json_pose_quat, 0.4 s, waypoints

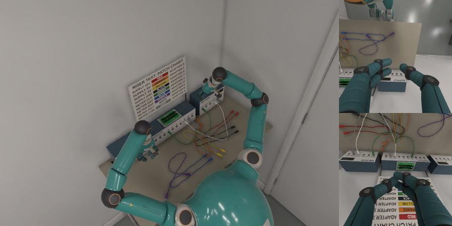R 485 -276 1258, 44 6 -90, -14 99 0, 0, tips 0 -4 143, 12 4 145, -12 3 146. L 368 189 1222, 5 1 -100, -1 100 1, 16, tips 0 18 146, 12 -16 146, -12 -16 146. Base. Camera -308 472 2305, 57 -37 -74, -61 -79 -8
{"right": {"position": [0.485, -0.276, 1.258], "rotation": [0.227, -0.068, 0.971, 0.016], "gripper": 0.000, "thumb": [0.000, -0.004, 0.143], "index": [0.012, 0.004, 0.145], "middle": [-0.012, 0.003, 0.146]}, "left": {"position": [0.368, 0.189, 1.222], "rotation": [0.027, -0.005, 1.000, 0.003], "gripper": 0.016, "thumb": [0.000, 0.018, 0.146], "index": [0.012, -0.016, 0.146], "middle": [-0.012, -0.016, 0.146]}, "base": [0.000, 0.000, 0.000]}

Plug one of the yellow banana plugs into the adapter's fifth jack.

{"right": {"position": [0.462, -0.282, 1.217], "rotation": [0.196, 0.138, 0.971, -0.027], "gripper": 0.023, "thumb": [0.000, -0.021, 0.145], "index": [0.012, 0.019, 0.146], "middle": [-0.012, 0.020, 0.147]}, "left": {"thumb": [0.000, 0.017, 0.145], "index": [0.012, -0.016, 0.147], "middle": [-0.012, -0.016, 0.147]}}
